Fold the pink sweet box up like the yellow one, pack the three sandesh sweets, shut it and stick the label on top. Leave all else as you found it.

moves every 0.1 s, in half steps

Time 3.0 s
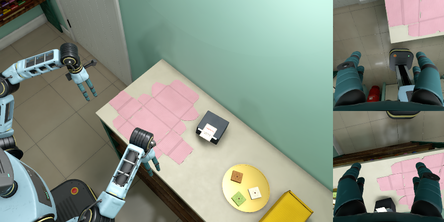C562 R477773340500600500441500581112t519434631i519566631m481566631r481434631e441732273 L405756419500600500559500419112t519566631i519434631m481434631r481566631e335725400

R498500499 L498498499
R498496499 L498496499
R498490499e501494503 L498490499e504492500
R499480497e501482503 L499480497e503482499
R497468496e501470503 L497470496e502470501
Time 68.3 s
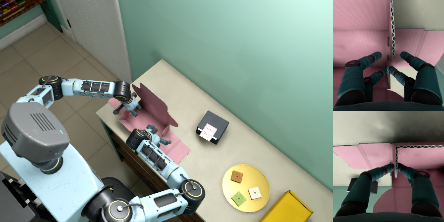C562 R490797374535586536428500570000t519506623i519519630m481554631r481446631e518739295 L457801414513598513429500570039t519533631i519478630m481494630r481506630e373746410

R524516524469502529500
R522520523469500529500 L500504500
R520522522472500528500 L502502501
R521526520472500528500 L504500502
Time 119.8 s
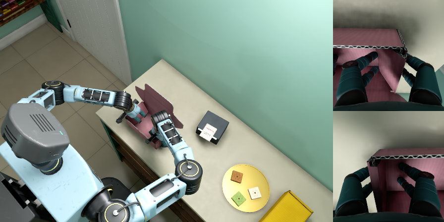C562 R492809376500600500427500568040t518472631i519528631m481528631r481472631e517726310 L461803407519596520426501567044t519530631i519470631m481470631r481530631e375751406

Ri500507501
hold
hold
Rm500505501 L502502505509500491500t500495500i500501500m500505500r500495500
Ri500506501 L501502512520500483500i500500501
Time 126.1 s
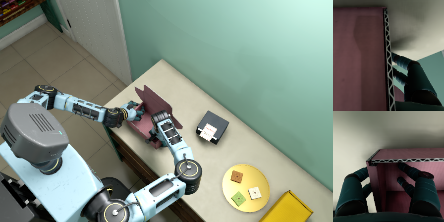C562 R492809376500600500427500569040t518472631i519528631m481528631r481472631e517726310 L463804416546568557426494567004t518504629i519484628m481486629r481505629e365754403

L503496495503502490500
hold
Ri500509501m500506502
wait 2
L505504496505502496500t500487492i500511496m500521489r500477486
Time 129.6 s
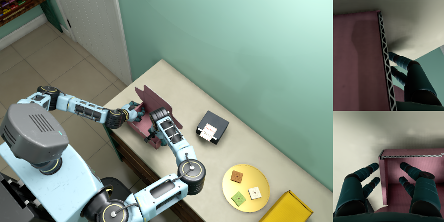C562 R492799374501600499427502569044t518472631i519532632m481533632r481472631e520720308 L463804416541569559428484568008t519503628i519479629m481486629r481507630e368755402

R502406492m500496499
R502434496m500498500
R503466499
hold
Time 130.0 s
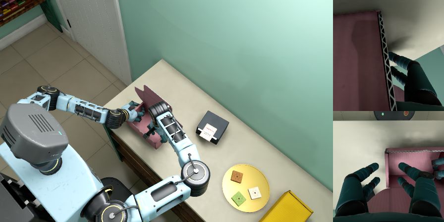C562 R492785373502600499427502569040t518472631i519529631m481528631r481472631e522714305 L463804416541569560428484568008t519503628i519479629m481486629r481507630e368755402

hold
R502502501
hold
hold
R503502499
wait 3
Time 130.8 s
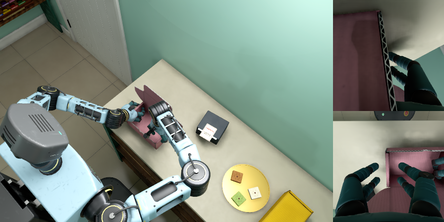C562 R492784373502600499427502569040t518472631i519529631m481528631r481472631e522714305 L463804416541569559428484568008t519503628i519479629m481486629r481507630e368755402

L500520500511498492500t500498499m500504498r500492497
L501514498t500499500m500502500r500497499
R502502501 L503508499510498489500t500501500i500499500m500499500r500501500
L504502497508498488500t500503500i500497500m500497500r500503500
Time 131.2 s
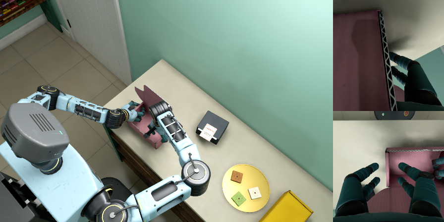C562 R492785373502600498427502569040t518472631i519529631m481528631r481472631e522714305 L463804415542569559428485568010t519505629i519479629m481484629r481508630e367755402

L504496497t500505500i500494500m500495500r500505500
L505492496506500489500t500517501i500492501m500490501r500515500
L502492496t500516502i500495502m500494502r500513501
Li500500501m500498501
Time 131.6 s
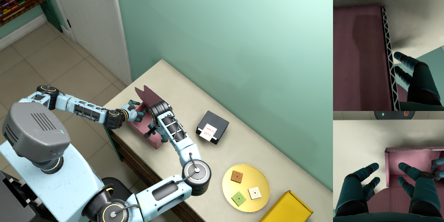C562 R492785373501600498427502569040t518472631i519529631m481528631r481472631e522714305 L464803415545566560428488568032t519520630i519472630m481477631r481521631e366755402

Li500504501m500500501
R499500497 Li500505500
L499500497
Li500502500
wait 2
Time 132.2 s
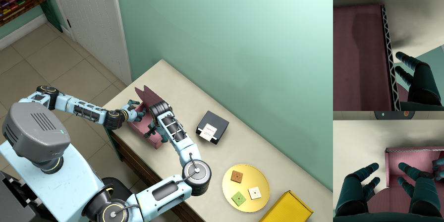C562 R492785373501600498427502569040t518472631i519529631m481528631r481472631e522714305 L464803415545565561427488568029t519522631i519477631m481477631r481523631e366755402

hold
L499500497
L499498497
hold
L499498497
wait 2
R512508490 L495478493494500499500
R527516483502498501500 L490458488488500498500
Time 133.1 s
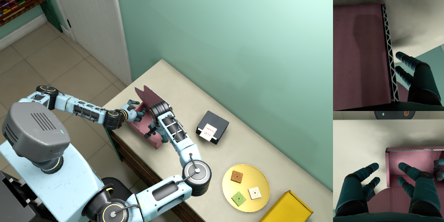C562 R493785373501600498427502569040t518472631i519529631m481528631r481472631e522714305 L463801414546566559427489568029t519522631i519477631m481477631r481523631e366755402

R538524475 L488442485483500498500
R538524475503498504500e513504471 L488438485480500499500
R525522482 L488438485480500499500
R514520491 L488440485480500499500
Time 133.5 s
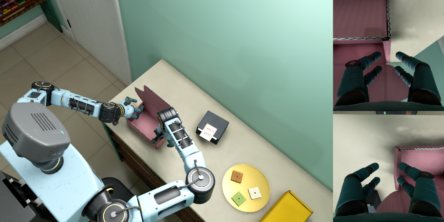C562 R499789369500600500427500568040t518472631i519529631m481528631r481472631e524715300 L461790412546572551427498569029t519522631i519477631m481477631r481523631e363751405

R502520496 L490458488
R499518497
L498494499498500499500
R499510497
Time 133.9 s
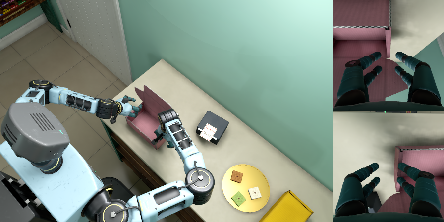C562 R499791369499600500426499568040t518472631i519528631m481528631r481472631e524716299 L460786411547574548427501569029t519522631i519477631m481477631r481523631e362749406

hold
hold
hold
hold
hold
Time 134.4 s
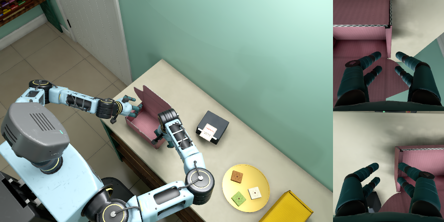C562 R499791369499600501426499568040t518472631i519528631m481528631r481472631e524716299 L460787411547574548427501569029t519522631i519477631m481477631r481523631e361749406

Ri500500501m500500501
L503498499
hold
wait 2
Rm500499501
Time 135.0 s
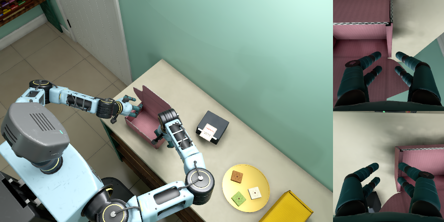C562 R499791369499600501426499568040t518472631i519528631m481529631r481472631e524716299 L460786411547574548427501569029t519522631i519477631m481477631r481523631e362749406

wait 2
R503512495
R503516495m500498500
R504518493
R504520493
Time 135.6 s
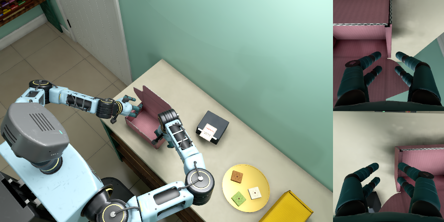C562 R499791369499600501426498568039t518472631i519528631m481528631r481472631e524717299 L460786411547574548427501569029t519522631i519477631m481477631r481523631e362749406

R504520493
hold
hold
Ri500502501
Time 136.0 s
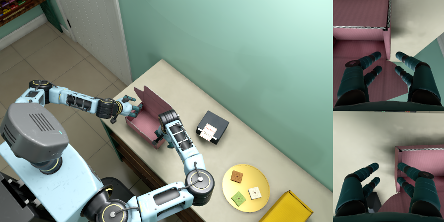C562 R499792369499600502426498568039t518472631i519527631m481527631r481472631e525717299 L460786411547574548427501569029t519522631i519477631m481477631r481523631e362749406

R506508489t500491500i500511501m500509501r500492500 L492492498499500502500
R516478474495504497500i500514501m500511501r500491500 L465470493497504505500
R529452452496508495500i500514501m500511501 L440450489494508512500
R545446426497512496500m500507500 L430450488487516520500
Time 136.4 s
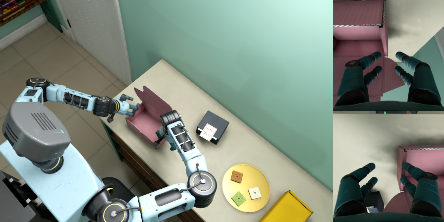C562 R501790367499600500427499569056t518465631i519537632m481536631r481466631e526715295 L457784411546575547428501570029t519522631i519477631m481477631r481523631e358746408

R556458405499514497500i500500499m500501500 L434464493483520527500
R568480395498514499500i500496499m500498499e520484388 L443478497482524531500
R577494396498512499500e511486387 L450486501481526533500
R583500401497510501500m500498500e503486394 L453490503478526534500
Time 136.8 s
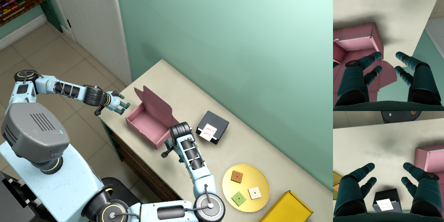C562 R513784350500600500433500575059t518463631i519538631m481538631r481464631e530712277 L445778409537587532439497579029t519522631i519477631m481477631r481523631e351737411

R587502406 L453492505478526534500
R590500409498506499500 L453492505478526534500
R592500410498506499500 L453492503481526533500
R593500411 L453492503481526533500
